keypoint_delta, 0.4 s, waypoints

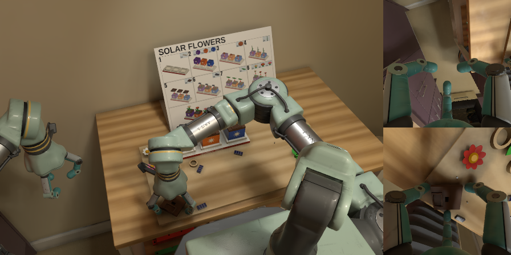R -77 821 480, 1 100 0, 87 -1 49, 78, tips 0 -47 146, 41 23 146, -41 24 146. L -365 700 475, 0 100 0, 82 -1 57, 42, tips 0 29 133, 25 -14 133, -25 -14 133. Base. Camera 847, -2 73 69, 100 3 0

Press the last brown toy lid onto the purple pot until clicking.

R500502501516500507483501490t500509493i492495493m508495493 L500500501504501502497501497t500500501i501500500m499500500 B500500500
